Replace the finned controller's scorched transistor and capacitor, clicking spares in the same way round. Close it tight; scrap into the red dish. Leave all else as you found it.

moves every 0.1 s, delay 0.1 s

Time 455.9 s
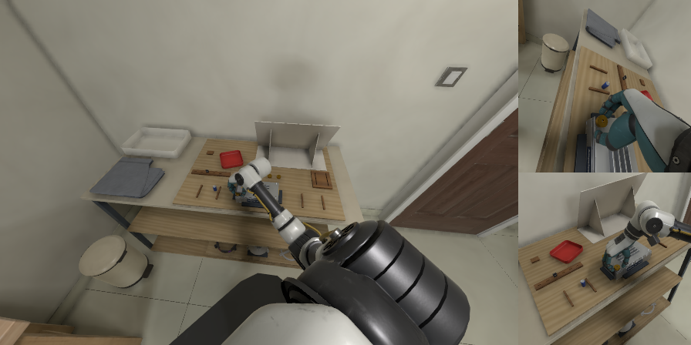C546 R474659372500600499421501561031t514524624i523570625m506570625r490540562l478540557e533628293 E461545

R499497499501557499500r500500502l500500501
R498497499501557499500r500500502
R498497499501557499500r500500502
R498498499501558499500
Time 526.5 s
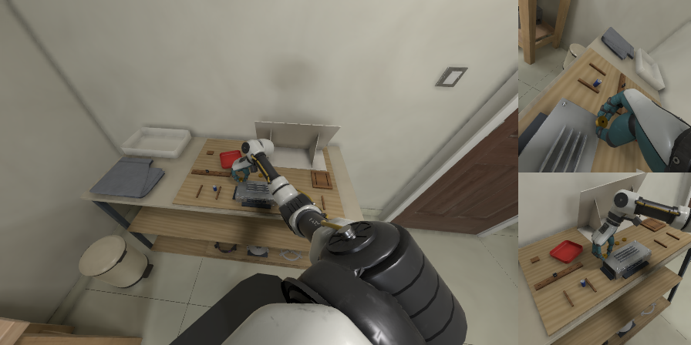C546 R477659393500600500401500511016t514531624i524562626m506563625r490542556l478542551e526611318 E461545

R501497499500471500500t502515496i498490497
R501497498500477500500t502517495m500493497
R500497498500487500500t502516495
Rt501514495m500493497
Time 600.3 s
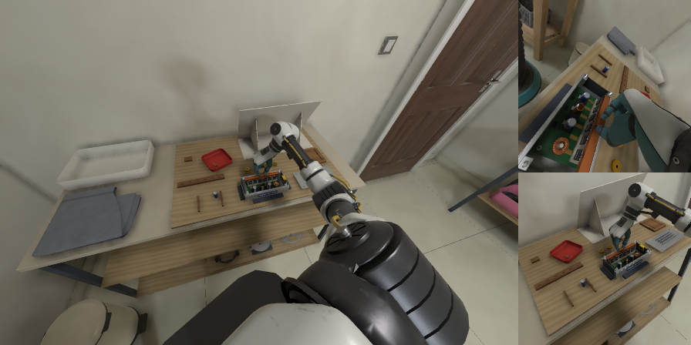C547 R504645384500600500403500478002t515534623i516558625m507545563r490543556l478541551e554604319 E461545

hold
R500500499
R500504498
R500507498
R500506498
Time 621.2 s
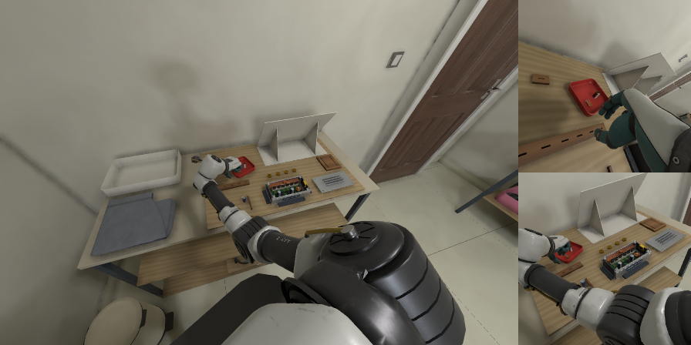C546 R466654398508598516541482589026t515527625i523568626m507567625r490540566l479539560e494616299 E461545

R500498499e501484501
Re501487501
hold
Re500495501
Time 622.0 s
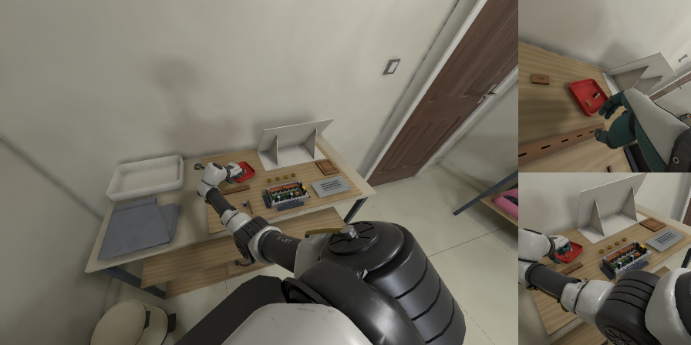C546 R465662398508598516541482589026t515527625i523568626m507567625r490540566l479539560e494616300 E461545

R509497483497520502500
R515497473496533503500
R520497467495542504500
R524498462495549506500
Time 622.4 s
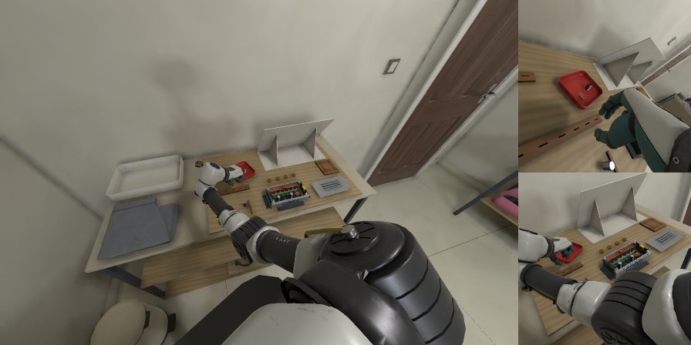C546 R470662391508599510568487573026t515527625i523568626m507567625r490540566l479539560e492615300 E461545

R525499460495551507500
R523507464496545507500
R518515471498536505500
R511522482499521503500
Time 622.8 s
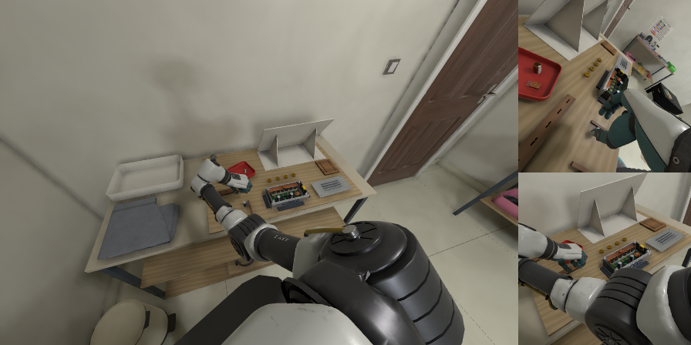C546 R478664376501600501598499518026t515527625i523568626m507567625r490540566l479539560e493615301 E461545

R505522492499509501500
R501514498
hold
hold
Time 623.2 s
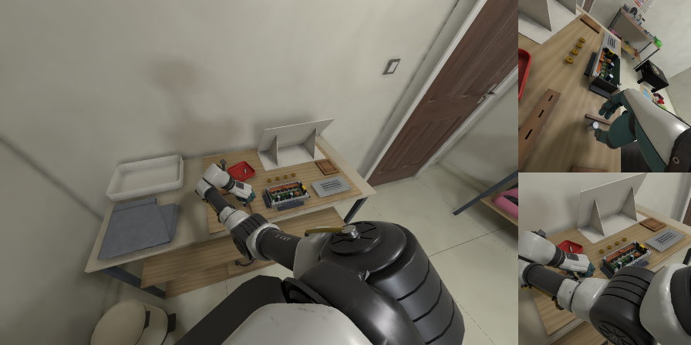C546 R480672373500600500600500505026t515527625i523568626m507567625r490540566l479539560e493614301 E461545

hold
hold
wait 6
R499506498
R498514499
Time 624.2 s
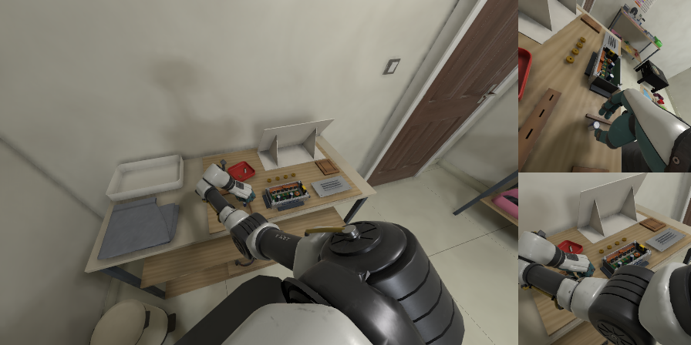C546 R480673373500600500600500505026t515527625i523568626m507567625r490540566l479539560e493614302 E461545

R498517499
R499513499500501500500
hold
R500501498
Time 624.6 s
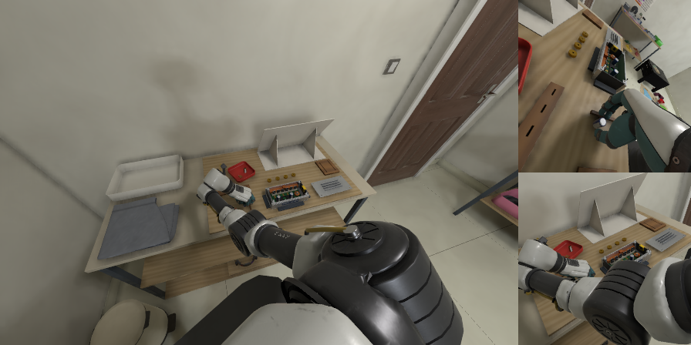C546 R480679373500600500600500504026t515527625i523568626m507567625r490540566l479539560e491612303 E461545

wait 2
Rt500506500i500494500m500495500
hold
Rt500505500i500493500m500495500
R500498499t500504500i500495500m500495500
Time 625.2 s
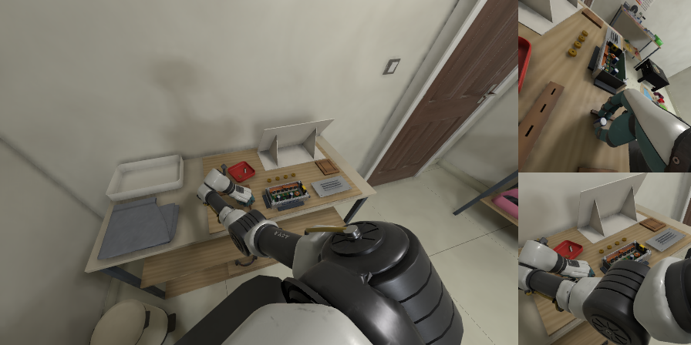C546 R480679373500600500600500504018t515531625i523563626m507564625r490540566l479539560e491612303 E461545

Rt500509497i500494498m499496498r500500499l500500499
Rt502519493i499490496m499492496r500500497l500500497
Rt502522492i498489496m499492496l501500497
Rt502519493i498490496r500500497
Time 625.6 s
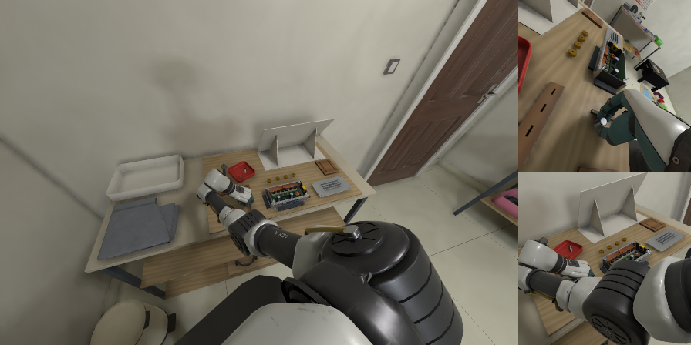C546 R480679373500600500600500504010t515535624i524559625m506560624r490540564l478539558e491612303 E461545

Rt503519493i498489496m500492497r500500497l501501498
Rl501500498
Rt503518493r500500497l500500498
Rt502517494i497490497l500500498
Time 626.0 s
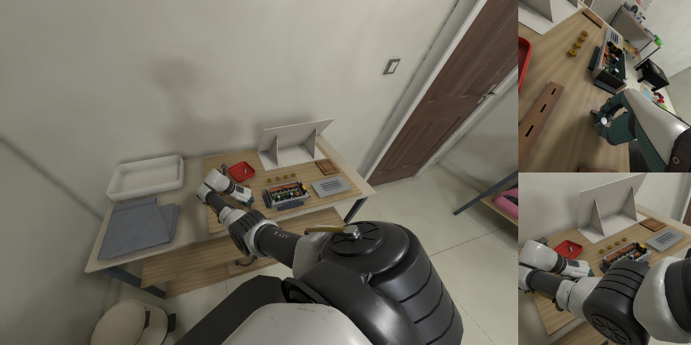C546 R480679373500600500600500504009t515536624i525559625m506560624r490540561l479540555e491612303 E461545

R500500499m500493497r500501497l500500498
R500502499
Rt502515494i498491496m500494497r500501498l500501498
Rt502514495
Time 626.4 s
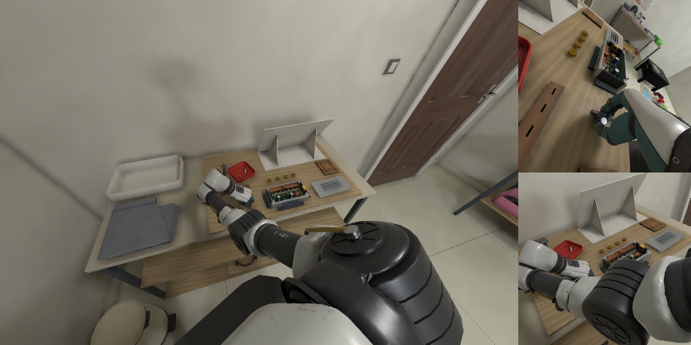C546 R480679374500600500600500504009t515535624i524560626m506560624r491541558l479540553e491612304 E461545

R500501499500499500500t502513495i499492497m500495498r499501499
Rt503518494i498490497m499493498l500501499
Rt503522491i498488496m499491497r499501499
R500496499t503524490i498487495m499490496r500501499
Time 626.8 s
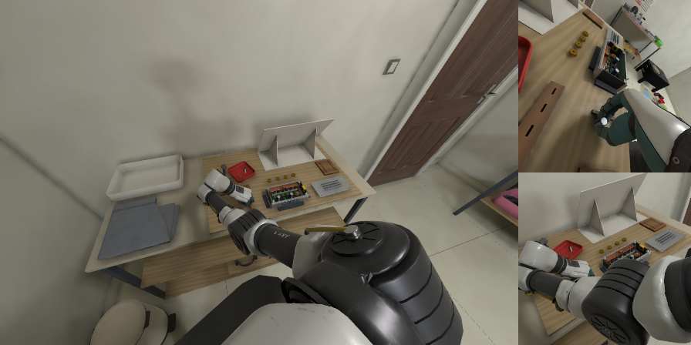C546 R480679374500600500600500505009t515535624i523559625m506560624r490542557l478541551e491612304 E461545

R500487498t503523491i498488495m500491496r500501499
R500474499t503521492m500492496
R500462498t503520493i497489496
R506460499501492500500t503519493i498489496m500493497
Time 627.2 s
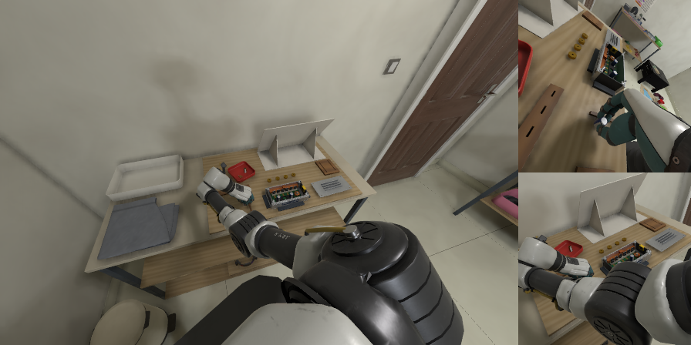C546 R480675373500600500600500505009t515535624i524559625m506559624r490543556l478542551e492613302 E461545

R517467501500478500500t503518493i498490496
R529479503500463499500t502517494m500494497
R538489506500452499500t502516494
R543496506500446499500t502517494
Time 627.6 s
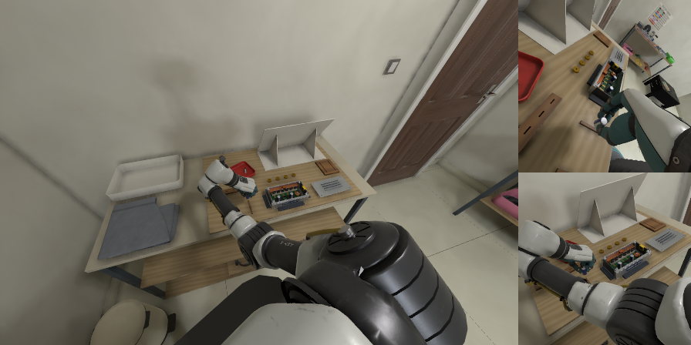C546 R487662375500600500592500539009t515535624i524560625m506560624r490543556l478542551e505625293 E461545

R544498507500444500500t502518493i498489496m500493497
R543498507501444500500t503520493i498488496m500492497
R540498506501447500500t503520492
R537498505501449500500
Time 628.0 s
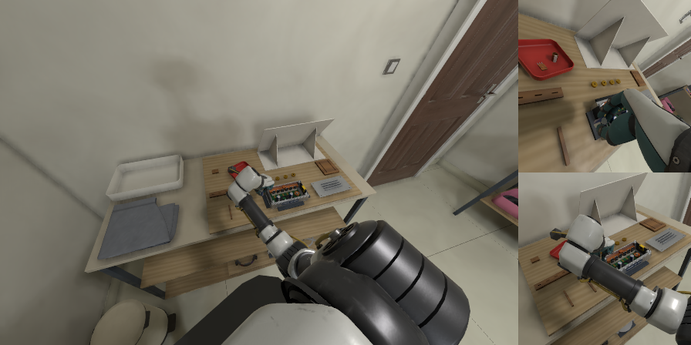C546 R503662378500600500548500588009t515536624i524560625m506560624r490543556l478542551e529631287 E461545

R534498505500452500500t502519493
R533498505500455500500t502518493
R531498505500458500500t502517494m500493497
R529498504499461501500t502516494i498489496
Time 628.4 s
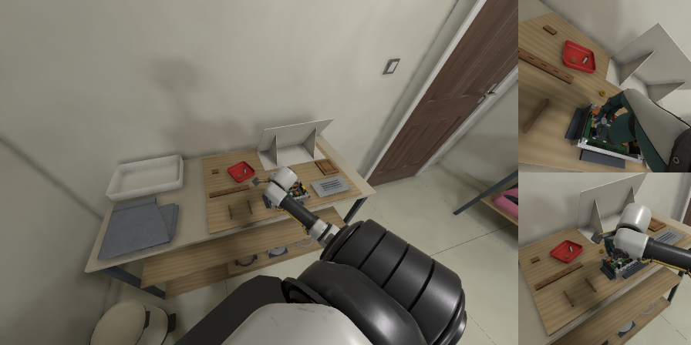C546 R516662380501600500483500599009t515536624i524560625m506560625r490543556l478542551e567620290 E461545

R527499505499463501500t502515494
R524506505500469501500i498490496m500494497
R520516505500476501500
R513523504500486501500t502518494i498489496m500493497
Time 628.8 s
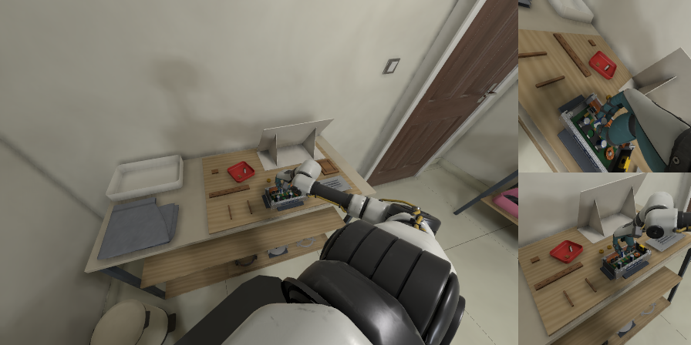C546 R528664381501600500433500574009t515535623i524559625m506560624r490543556l478542551e588595299 E461545

R505523502500494500500t503521492i497488495m500491496
R500516500t503522491i497487495
R499507499
hold
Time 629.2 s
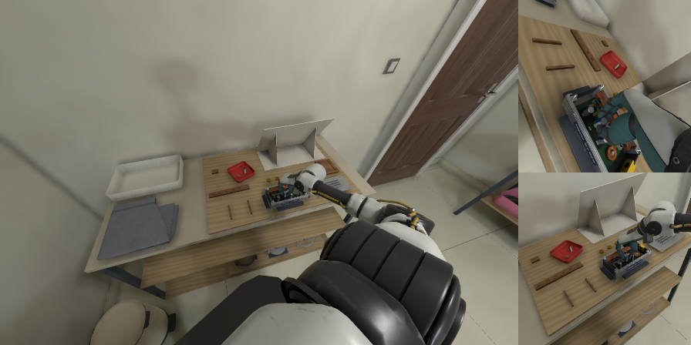C546 R530672382500600500427500568009t515535624i523559625m507560624r490543556l478542551e584600298 E461545

hold
Rt503521492
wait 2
Rt503520493i498488496m499492497
hold
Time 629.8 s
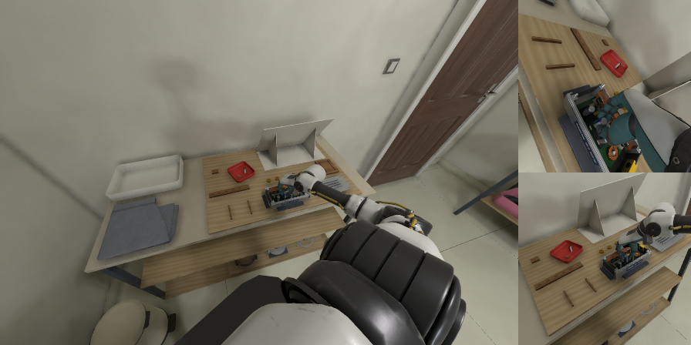C546 R531672382500600500427500568009t515535624i523560625m506560624r490543556l478542551e584601298 E461545

Rt502519493
Rt502517494i498488496m500493497
Rt502515495i498489496m500494497
Rt502514495i498490496
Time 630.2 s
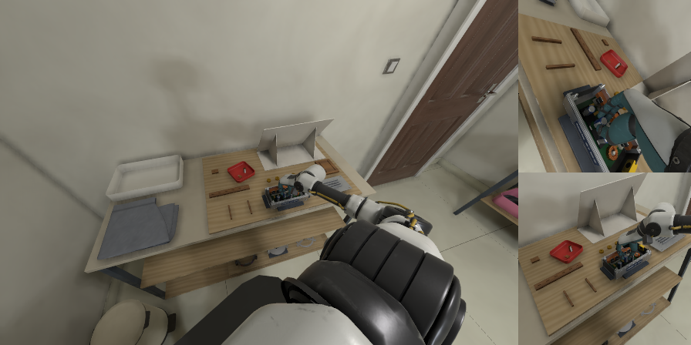C546 R531672382500600500427500568009t515536624i523560625m506560625r490543556l478542551e584601298 E461545

Rt502513496m500495498
Ri499491497
Rt502515495
hold
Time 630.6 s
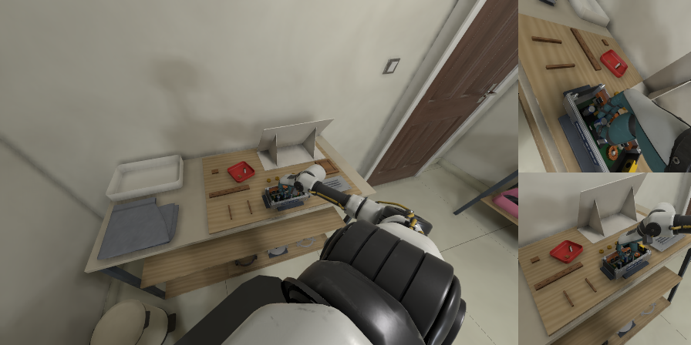C546 R531672382500600500427500568010t515535624i524560625m506560624r490543556l478542551e584601298 E461545

R498499500t502514495
hold
hold
hold
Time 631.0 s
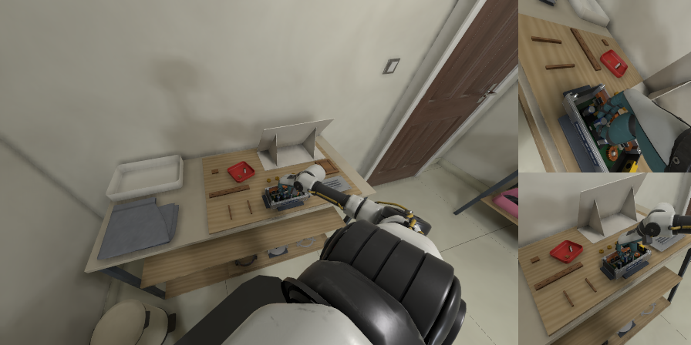C546 R530672382500600500427500568010t515535624i524560625m506560625r490543556l478542551e584601298 E461545

R500503499500502500500
R500508498500503500500
R500509498
R500506499500501500500
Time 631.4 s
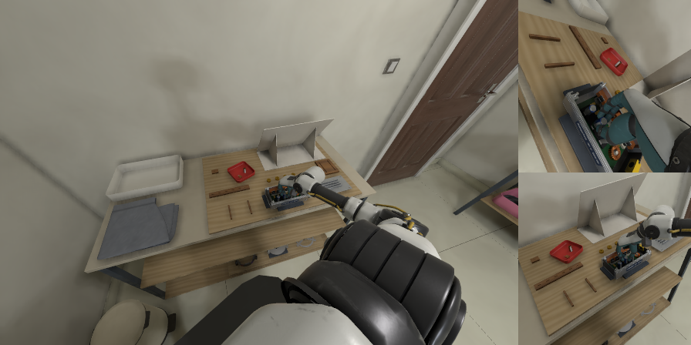C546 R530675382500600500429500570010t515535624i524560625m506560625r490543556l478542551e583603297 E461545

hold
R499500500
hold
hold
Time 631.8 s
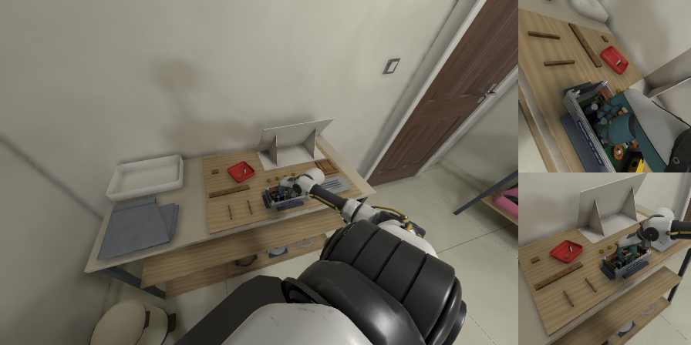C546 R531676382500600500429500571010t515535624i524560625m506560625r490543556l478542551e582604296 E461545

hold
R499501499
R499503499
R499505499
R499506499t502515495i498490496
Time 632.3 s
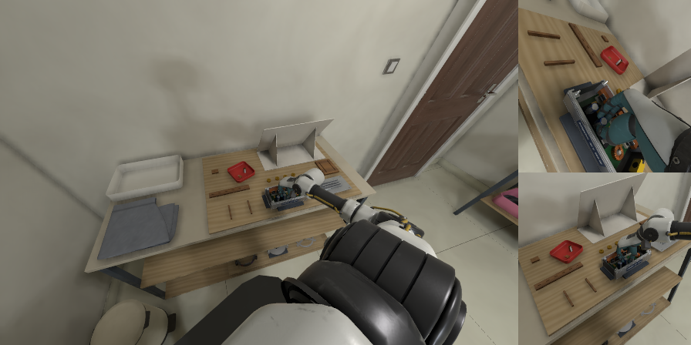C546 R531677382500600500429500570009t515535624i524559625m506560624r490543556l478542551e581605297 E461545

R500508499t502516494m500494498
R500510499t502518493i498489496m500494497
Rt503520492m500493497
Rt503521492i497489496
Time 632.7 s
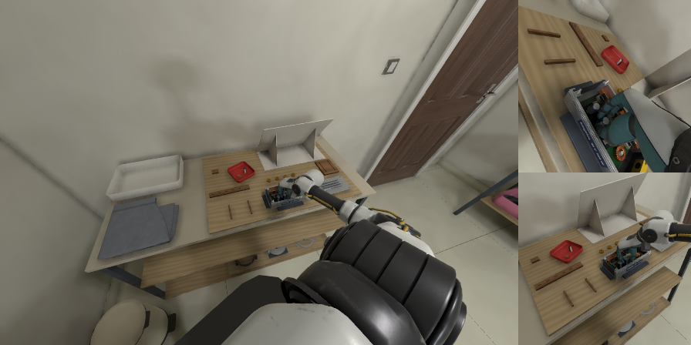C545 R530678383500600501429499570009t515535624i524558624m506559624r490543556l478542551e580607297 E461545

Rt503524490i497488495m500492497
Rt503525490m500491497
hold
R500503499
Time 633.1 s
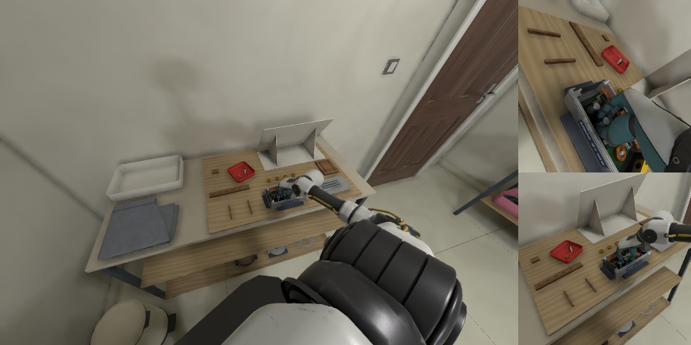C545 R530678383500600501429499570009t515535624i523558625m506559624r490543556l478542551e580607297 E461545

R500501499t503524490
R500499499t503523491i498488496m500492497
R500497499t503522492i498489496
R499496499t503521492m500492497
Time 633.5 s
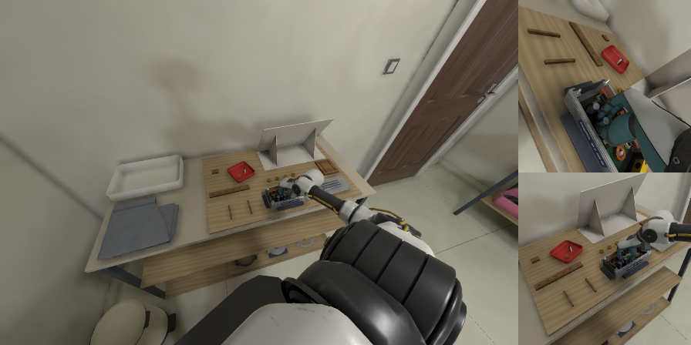C546 R531678382500600500429500571009t515535624i524559625m506560624r490543556l478542551e581606296 E461545

R499496499t502519493i498489496m500493497
Rt502517494i498490496m500494497
Rt502516494
Rt502515495i498491497m500495498
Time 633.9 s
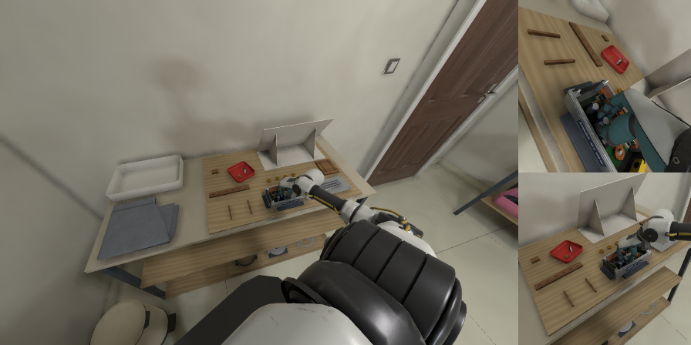C546 R531677382500600500429500571009t515535624i524559625m506560624r490543556l478542551e581605296 E461545

R499498499
R499495499t502517494i498490496m500494497
R499492499
R499494500
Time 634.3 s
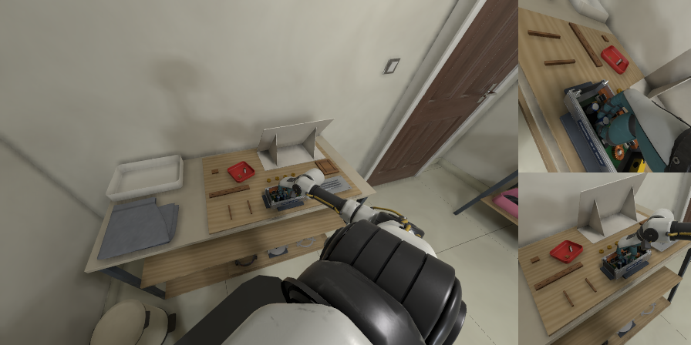C546 R531676382500600500429500571009t515535624i524559625m506560624r490543556l478542551e582604296 E461545

R499499500t502518493m500493497
R499502499t502519493i498489496
Rt503520492m500492497
Rt503521492i497488496
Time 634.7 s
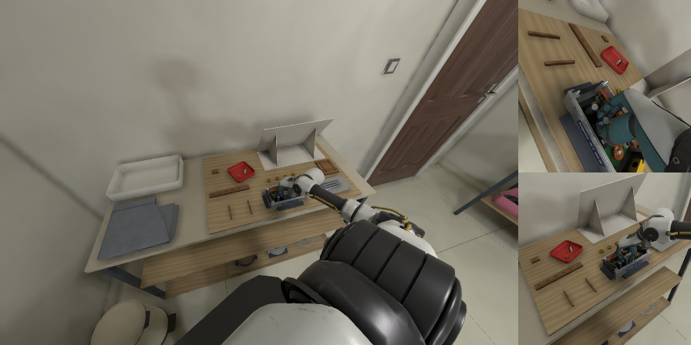C546 R531676382500600500429500571009t515535624i524559625m506560624r490543556l478542551e581605296 E461545

hold
hold
R499501500t502519493i498488495
R499504500t502518493i498489495m500493497
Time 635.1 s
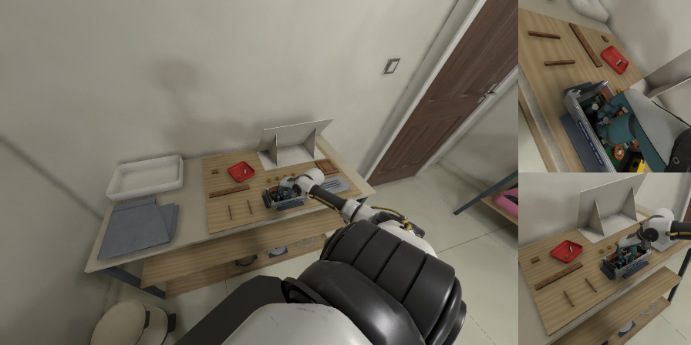C546 R531676382500600500429500571009t515535624i523559625m506560624r490543556l478542551e581605296 E461545

R499505499t502517494i498489496
R499505499i498490496
R500506499t503519493i498489496
R500508499
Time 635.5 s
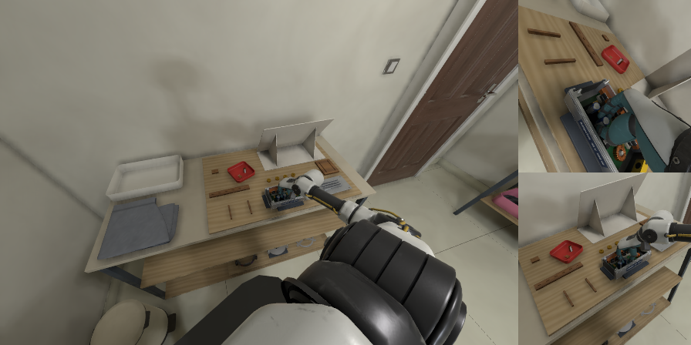C546 R530678383500600500429500571009t515535624i523559625m506560624r490543556l478542551e580606296 E461545

Rt503521492m500493497
Rt503522491i498488495m500492497
Rt503523491
hold
Rt503524490m499491497
R500505499t503525489i498487495
R500502499
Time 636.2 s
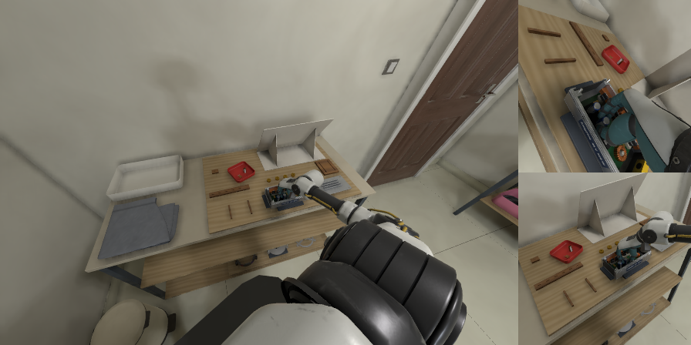C545 R530679383500600501429499570009t515535624i523558624m506559624r490543556l478542551e579607297 E461545

R500499500m500491496
R500497500
R500494500
R499492500t503523491i498487495
